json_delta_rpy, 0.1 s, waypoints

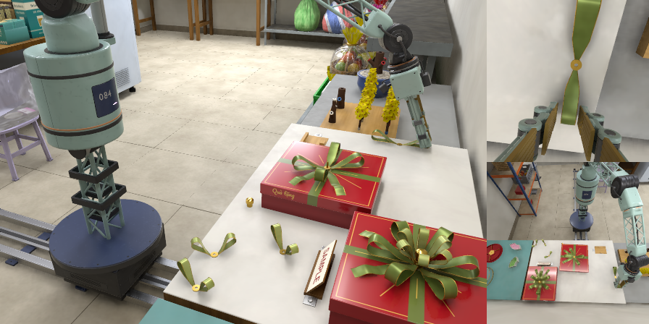R 1226 210 39, 42 0 -91, 1 100 0, 35. Base. Camera 1130 -1101 600, -33 81 -48, 93 38 -1

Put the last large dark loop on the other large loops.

{"arm": {"position": {"x": 0.0, "y": 0.0, "z": -1.0}, "rotation": {"roll": 0.2, "pitch": -0.2, "yaw": -0.1}, "grip": 0.10}, "base": {"forward": 0.5, "left": 0.0, "turn_left": 0.0}}
